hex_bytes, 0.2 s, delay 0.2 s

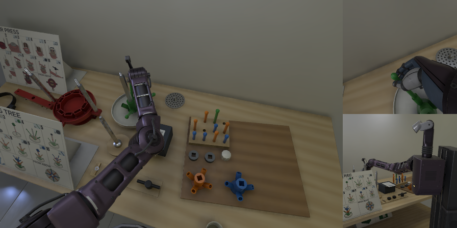R -221 627 623, -76 57 32, 63 52 58, 6, tips 13 30 105, 20 49 105, 5 49 105, -8 36 47, -18 35 43. Base. Camera 747, -4 83 56, 100 5 0

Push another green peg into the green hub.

7F17F87FF800800800FFF800800800800800800800800800800800800800800800800800800
